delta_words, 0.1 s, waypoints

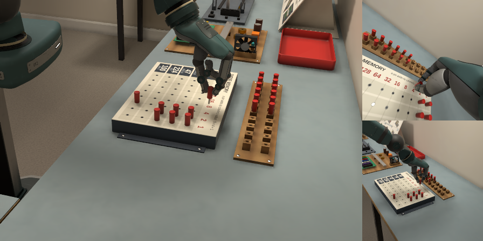R 73 364 748, 1 100 0, 87 -1 -49, 0, tips 15 36 124, 16 56 125, 6 44 65. Camera 447, 2 51 86, 100 -4 0

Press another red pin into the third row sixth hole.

R left 78 down 4 away 9 cw 2 tipleft 1 open 1t501514495i503485494m500501498
